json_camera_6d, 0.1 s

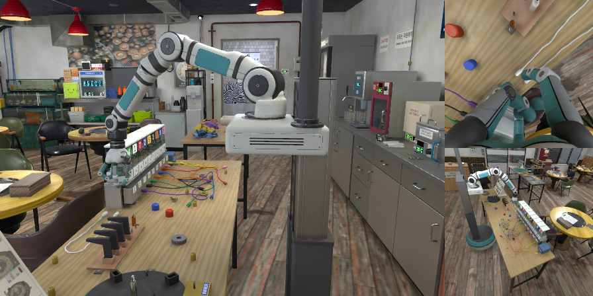R -428 147 1431, 1 99 13, -96 -3 29, 39, tips 0 28 100, 20 -6 147, 16 22 108, -16 22 109, -20 -6 146. Base. Camera 1418, -1 -98 -21
{"arm": {"position": [-0.428, 0.147, 1.431], "rotation": [-0.295, 0.127, -0.947, -0.956, -0.032, 0.293], "gripper": 0.039, "thumb": [0.000, 0.028, 0.100], "index": [0.020, -0.006, 0.147], "middle": [0.016, 0.022, 0.108], "ring": [-0.016, 0.022, 0.109], "little": [-0.020, -0.006, 0.146]}, "base": [0.000, 0.000, 0.000]}

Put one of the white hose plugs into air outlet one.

{"arm": {"position": [-0.438, 0.150, 1.430], "rotation": [-0.165, 0.219, -0.962, -0.986, 0.004, 0.170], "gripper": 0.039, "thumb": [0.000, 0.028, 0.100], "index": [0.020, -0.007, 0.147], "middle": [0.016, 0.022, 0.108], "ring": [-0.016, 0.022, 0.109], "little": [-0.020, -0.005, 0.146]}, "base": [0.000, 0.000, 0.000]}
